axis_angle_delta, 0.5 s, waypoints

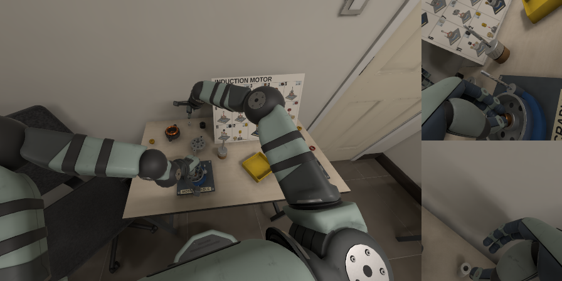R 705 -72 82, 5 25 -97, 98 -18 1, 32, tips 13 17 104, 20 62 105, 5 61 105, -8 34 56. L 393 -31 45, 4 -1 -100, -77 63 -4, 2, tips 13 -32 105, 20 -47 105, 5 -46 104, -8 -34 55. Base. Head -16 51. Camera 128 -21 562, 61 -18 -78, -28 -96 0

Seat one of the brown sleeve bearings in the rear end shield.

right position: 0.0 0.0 0.0; gripper: 3.2; thumb: 0.0 0.0 0.0; index: 0.0 0.0 0.0; middle: 0.0 0.0 0.0; ring: -0.1 0.0 0.0
left position: 0.0 0.1 -1.1; rotation: 0.65 0.75 -0.15 0.4; gripper: 0.3; thumb: 0.0 0.0 0.0; index: 0.0 0.1 0.0; middle: 0.1 -0.2 0.3; ring: 0.0 0.0 0.0
base: 0.0 0.0 0.0
